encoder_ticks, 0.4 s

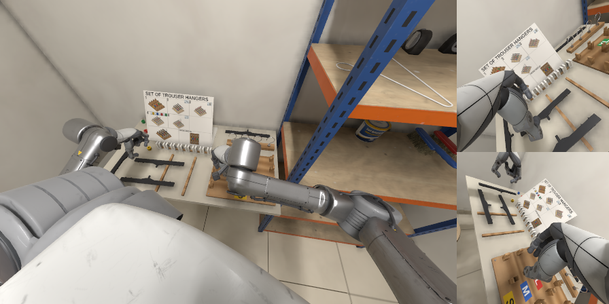R joints 58 4 -78 114 30 -79 50, 382 250 1071, 0 0 -100, 44 90 0, 29, tips 15 27 134, 25 72 136, 6 73 135, -11 74 131. L joints -36 37 41 133 54 -74 8, 278 609 1056, 1 -3 -100, -97 -26 -1, 27, tips 15 -20 122, 17 -79 123, 6 -47 81, -11 -43 72. Torso joints 900. Base. Head 33 51. Camera 116 45 1593, 53 34 -78, 55 -84 0
2712,2097,1165,3349,2393,1146,2616,29,15,27,134,25,72,136,6,73,135,-11,74,131,1635,2469,2516,3558,2657,1202,2140,27,15,-20,122,17,-79,123,6,-47,81,-11,-43,72,900,0,0,2048,2424,2627

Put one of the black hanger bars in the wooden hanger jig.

2712,2097,1164,3348,2393,1146,2616,27,15,29,134,25,71,136,6,72,135,-11,73,131,1612,2365,2496,3461,2609,1298,2041,25,15,-23,122,17,-79,124,6,-47,80,-11,-43,71,900,0,0,2048,2424,2627
